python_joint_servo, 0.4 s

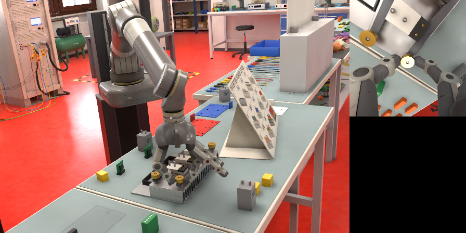R joints 15 54 15 66 -34 73 -90, 751 -81 80, 0 1 -100, 34 94 0, 24, tips 0 -25 176, 30 124 157, 0 22 178, -30 124 157. Torso joints 725. Base. Camera 1642 -448 606, -87 36 -34, 41 91 -8
arm.servo_j([0.265, 0.942, 0.270, 1.148, -0.595, 1.277, -1.572])
arm.gripper.move(0.024)
arm.move_thumb(0.000, -0.025, 0.176)
arm.move_index(0.030, 0.124, 0.157)
arm.move_middle(0.000, 0.022, 0.178)
arm.move_ring(-0.030, 0.124, 0.157)
torso.move(0.725)
base.move(0.000, 0.000, 0.000)

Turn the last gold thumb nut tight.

arm.servo_j([0.172, 0.925, 0.098, 1.152, -0.435, 1.257, -0.790])
arm.gripper.move(0.005)
arm.move_thumb(0.000, -0.010, 0.170)
arm.move_index(0.030, 0.113, 0.167)
arm.move_middle(0.000, -0.002, 0.169)
arm.move_ring(-0.030, 0.113, 0.166)
